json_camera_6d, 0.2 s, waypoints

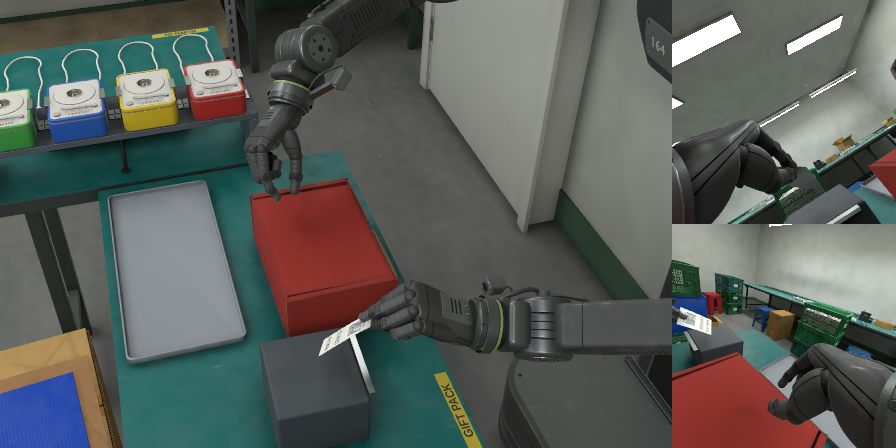R -71 -47 1162, 22 95 21, -78 31 -55, 9, tips 12 24 104, 13 54 105, 5 37 62, -8 34 56, -18 32 50. L 37 111 969, -89 32 33, 46 59 66, 0, tips 13 -33 104, 18 -40 105, 5 -38 52, -8 -35 47, -18 -35 43. Base. Camera 852, -1 -76 -65
{"right": {"position": [-0.071, -0.047, 1.162], "rotation": [0.591, 0.043, -0.805, -0.775, 0.306, -0.553], "gripper": 0.009, "thumb": [0.012, 0.024, 0.104], "index": [0.013, 0.054, 0.105], "middle": [0.005, 0.037, 0.062], "ring": [-0.008, 0.034, 0.056], "little": [-0.018, 0.032, 0.050]}, "left": {"position": [0.037, 0.111, 0.969], "rotation": [-0.014, -0.739, 0.674, 0.463, 0.593, 0.659], "gripper": 0.000, "thumb": [0.013, -0.033, 0.104], "index": [0.018, -0.040, 0.105], "middle": [0.005, -0.038, 0.052], "ring": [-0.008, -0.035, 0.047], "little": [-0.018, -0.035, 0.043]}, "base": [0.000, 0.000, 0.000]}

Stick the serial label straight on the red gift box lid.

{"right": {"position": [-0.071, -0.047, 1.162], "rotation": [0.591, 0.043, -0.805, -0.775, 0.305, -0.553], "gripper": 0.009, "thumb": [0.013, 0.024, 0.104], "index": [0.013, 0.054, 0.106], "middle": [0.005, 0.037, 0.062], "ring": [-0.008, 0.034, 0.056], "little": [-0.018, 0.032, 0.050]}, "left": {"position": [0.032, 0.081, 0.996], "rotation": [-0.041, -0.756, 0.653, 0.460, 0.566, 0.684], "gripper": 0.000, "thumb": [0.014, -0.043, 0.100], "index": [0.016, -0.030, 0.100], "middle": [0.005, -0.038, 0.052], "ring": [-0.008, -0.035, 0.047], "little": [-0.018, -0.034, 0.044]}, "base": [0.000, 0.000, 0.000]}
